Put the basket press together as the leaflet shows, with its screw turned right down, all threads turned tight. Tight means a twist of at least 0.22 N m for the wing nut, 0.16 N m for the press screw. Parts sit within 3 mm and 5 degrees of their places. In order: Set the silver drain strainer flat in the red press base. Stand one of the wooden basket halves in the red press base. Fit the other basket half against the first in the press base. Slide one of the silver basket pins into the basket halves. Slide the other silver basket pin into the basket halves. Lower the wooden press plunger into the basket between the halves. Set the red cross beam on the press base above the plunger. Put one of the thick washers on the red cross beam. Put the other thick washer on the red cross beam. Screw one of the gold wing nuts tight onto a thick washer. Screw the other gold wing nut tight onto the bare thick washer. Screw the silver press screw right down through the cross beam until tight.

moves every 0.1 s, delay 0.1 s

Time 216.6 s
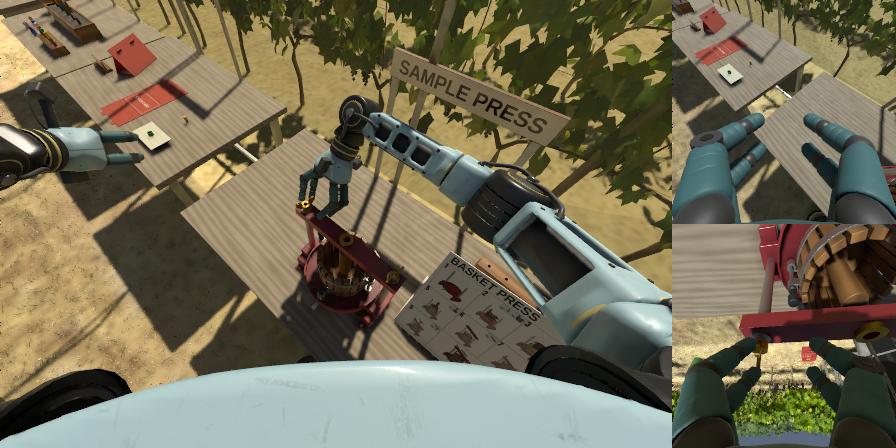C559 R492629338457582462567501426054t519464631i519534631m481534631r481466631e568582300 L398591343496564576600500505039t519528631i519472631m481472631r481528631e376550228

R490500472
R481499478t500503500
R474499488
R472499498
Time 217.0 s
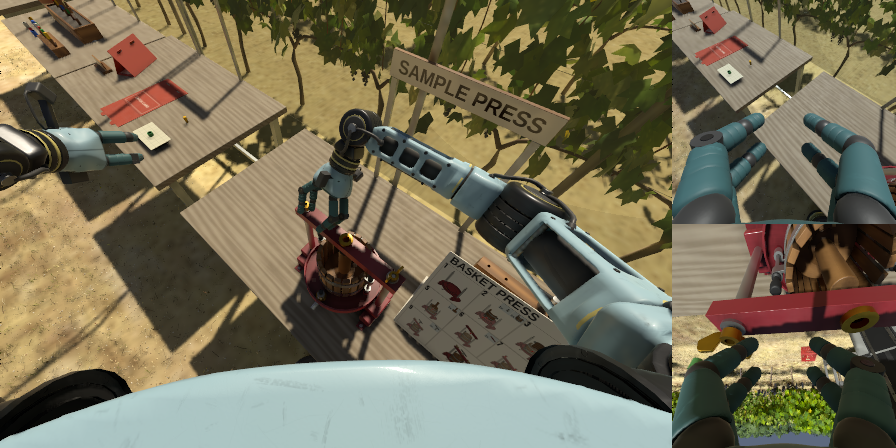C559 R490630328457582462567501425051t519467631i519534631m481534631r481466631e572586298 L398591343496564576600500505039t519528631i519472631m481472631r481528631e375550229

R475500511
R481500520t499498500
R491501526t499496501
R501501528t500494501
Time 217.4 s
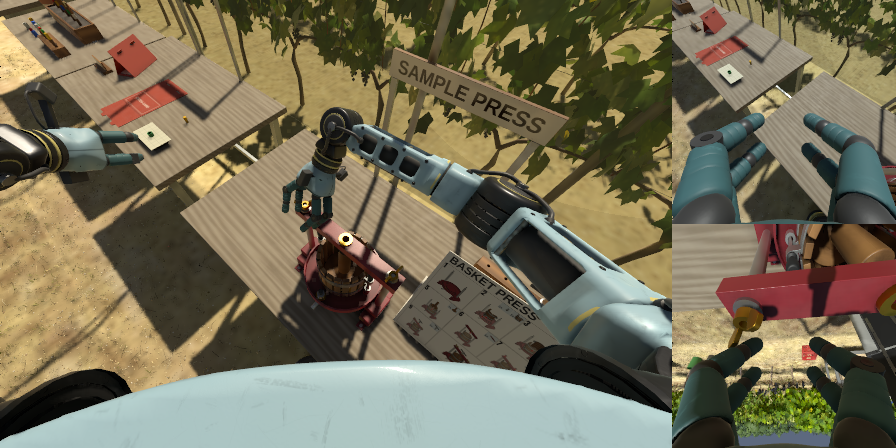C559 R481629331457582462567500426047t519471630i519534631m481534631r481466631e562584300 L398591344496564576600500505039t519528631i519472631m481472631r481528631e375550229

R514501525t500495501
R524500518t500496500
R530499506
R532499495t501500500
